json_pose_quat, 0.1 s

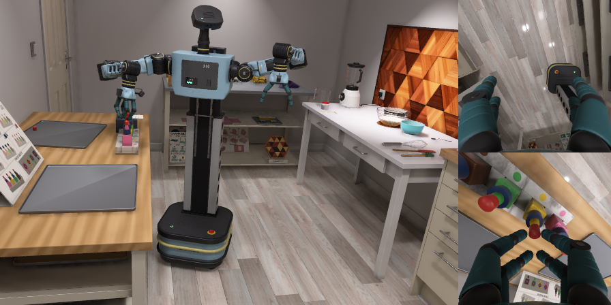R 476 -268 998, 17 -10 -98, 55 83 1, 20, tips 18 -18 130, 19 18 131, -19 10 128, -19 -10 128. L 388 419 1123, 0 0 -100, 0 -100 0, 112, tips 19 66 131, 19 -66 131, -19 -66 131, -19 66 131. Base. Camera 2159 450 1482, -94 -12 -33, -15 99 7
{"right": {"position": [0.476, -0.268, 0.998], "rotation": [0.099, 0.287, 0.953, -0.024], "gripper": 0.020, "thumb": [0.018, -0.018, 0.130], "index": [0.019, 0.018, 0.131], "middle": [-0.019, 0.010, 0.128], "ring": [-0.019, -0.010, 0.128]}, "left": {"position": [0.388, 0.419, 1.123], "rotation": [0.000, 1.000, 0.000, -0.001], "gripper": 0.112, "thumb": [0.019, 0.066, 0.131], "index": [0.019, -0.066, 0.131], "middle": [-0.019, -0.066, 0.131], "ring": [-0.019, 0.066, 0.131]}, "base": [0.000, 0.000, 0.000]}

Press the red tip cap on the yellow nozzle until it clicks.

{"right": {"position": [0.475, -0.267, 1.013], "rotation": [0.095, 0.287, 0.953, -0.027], "gripper": 0.022, "thumb": [0.018, -0.019, 0.130], "index": [0.019, 0.019, 0.131], "middle": [-0.019, 0.017, 0.130], "ring": [-0.019, -0.017, 0.130]}, "left": {"position": [0.389, 0.419, 1.123]}}
